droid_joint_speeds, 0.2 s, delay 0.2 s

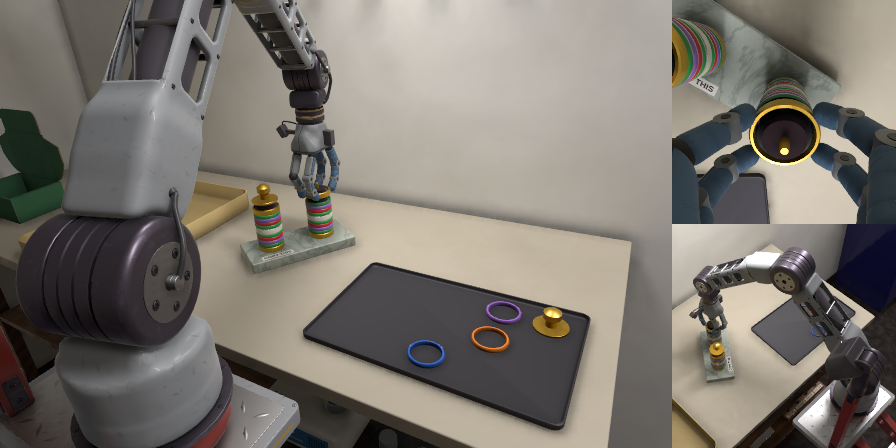R joints -15 38 93 0 50 16, 864 159 135, -1 0 -100, 100 -2 -1, 42, tips 19 -28 147, 18 30 146, -18 30 146, -18 -29 146. Torso joints 406. Base. Camera 60 -411 524, 75 49 -44, 52 -85 -7

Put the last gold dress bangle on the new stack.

[0.00, 0.01, 0.00, 0.00, -0.01, 0.00, 0.79, 0.000, 0.000, 0.000, 0.000, 0.000, 0.000, 0.000, 0.000, 0.000, 0.000, 0.000, 0.000, 0.000, 0.000, 0.000, 0.00]
